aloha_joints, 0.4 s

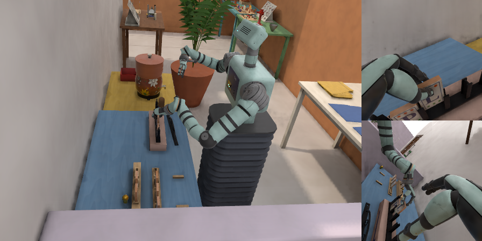R joints -10 58 25 118 150 -88 -31, 314 -316 322, 18 50 -85, 28 80 53, 81, tips 13 -10 103, 18 89 104, 3 90 105. L joints 44 20 -54 99 39 -74 103, 473 -64 164, 2 -50 -86, -100 1 -3, 6, tips 13 -28 104, 19 -47 106, 3 -47 106. Torso joints 366. Base. Camera 595 1384 1113, -15 -82 -55, -99 12 9
[0.764, 0.357, -0.939, 1.719, 0.682, -1.298, 1.794, 0.08, 0.013, -0.028, 0.104, 0.019, -0.047, 0.106, 0.003, -0.047, 0.106, -0.176, 1.013, 0.439, 2.057, 2.615, -1.534, -0.536, 1.00, 0.013, -0.010, 0.103, 0.018, 0.089, 0.104, 0.003, 0.090, 0.105, 0.366, 0.000, 0.000, 0.000]

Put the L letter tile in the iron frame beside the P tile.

[0.735, 0.351, -0.983, 1.656, 0.604, -1.195, 1.782, 0.00, 0.013, -0.041, 0.100, 0.017, -0.038, 0.102, 0.004, -0.041, 0.103, -0.176, 1.013, 0.439, 2.057, 2.615, -1.534, -0.536, 1.00, 0.013, -0.010, 0.103, 0.018, 0.089, 0.104, 0.003, 0.090, 0.105, 0.366, 0.000, 0.000, 0.000]
